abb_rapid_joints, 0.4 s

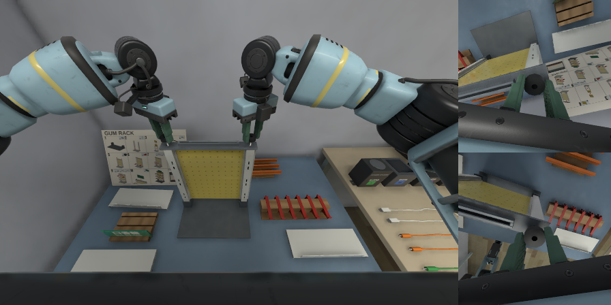R joints 111 19 -83 83 97 -100 35, 493 -68 424, 0 0 -100, 51 -86 0, 31. L joints 111 37 -84 92 -82 101 27, 493 196 424, 0 0 -100, 49 87 0, 29. Torso joints 499. Base. Head 0 43. Camera 121 0 708, 73 0 -69, 0 -100 0
T_ROB_R: MoveAbsJ [110.7,18.7,-83.0,83.1,97.1,-100.4,34.7], vmax, fine, tool0;
T_ROB_R: g_MoveTo 30.8;
T_ROB_L: MoveAbsJ [111.4,37.1,-84.3,92.0,-82.2,101.0,26.9], vmax, fine, tool0;
T_ROB_L: g_MoveTo 29.5;
Set_torso [498.7];
Set_base [0.0,0.0,0.0];
Set_head [-0.1,43.5];

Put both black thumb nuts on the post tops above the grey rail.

T_ROB_R: MoveAbsJ [109.6,18.9,-83.4,83.6,96.3,-99.6,34.8], vmax, fine, tool0;
T_ROB_R: g_MoveTo 0.0;
T_ROB_L: MoveAbsJ [110.4,37.3,-84.7,92.6,-83.0,100.0,27.1], vmax, fine, tool0;
T_ROB_L: g_MoveTo 0.0;
Set_base [0.0,-0.1,0.0];
